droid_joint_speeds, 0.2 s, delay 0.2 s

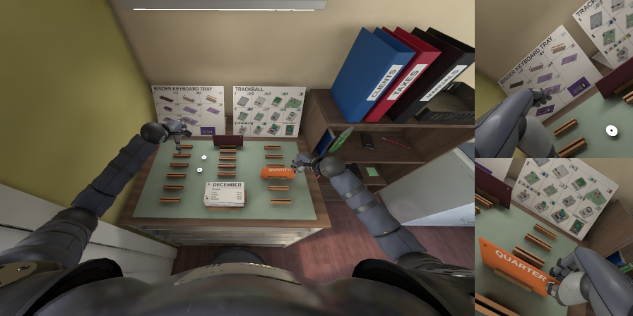R joints 6 40 -20 106 30 -59 32, 505 -264 86, 0 17 -99, 100 -1 0, 0, tips 16 40 124, 21 55 125, 4 55 125, -13 49 122, -28 51 109. L joints 29 37 -32 99 22 -63 34, 619 254 174, 17 0 -98, -98 1 -17, 96, tips 15 19 119, 21 -113 120, 4 -113 121, -13 -114 118, -27 -108 99. Torso joints 865. Base. Head 0 54. Camera 123 0 716, 58 0 -81, 0 -100 0

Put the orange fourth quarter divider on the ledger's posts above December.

[0.26, 0.12, 0.10, 0.29, 0.22, -0.47, 0.08, 1.00, 0.000, 0.000, 0.000, 0.000, 0.000, 0.000, 0.000, 0.000, 0.000, 0.000, 0.000, 0.000, 0.000, 0.000, 0.000, -0.03, -0.01, 0.00, 0.04, -0.06, 0.02, 0.04, 0.00, 0.000, 0.000, 0.000, 0.000, 0.000, 0.000, 0.000, 0.000, 0.000, 0.000, 0.000, 0.000, 0.000, 0.000, 0.000, 0.000, 0.000, 0.000, 0.00, 0.00, 0.00]
